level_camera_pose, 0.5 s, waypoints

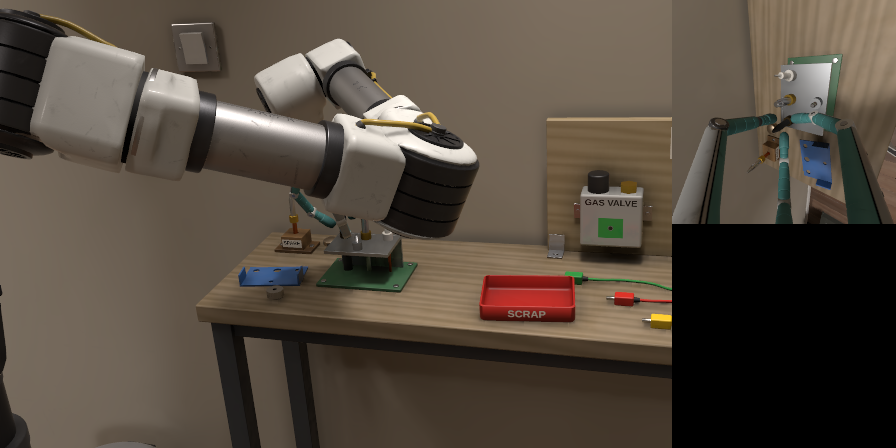R -40 508 1281, 17 86 48, -72 44 -53, 25, tips 0 -19 199, 16 10 199, -16 10 199. Base. Camera 597, -4 37 93, 100 10 0
R490627570517586548428544447025t500500500i500500500m500500500 B500500500

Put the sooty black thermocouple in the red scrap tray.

R490627570518586548427544447012t500509500i493497500m505497500
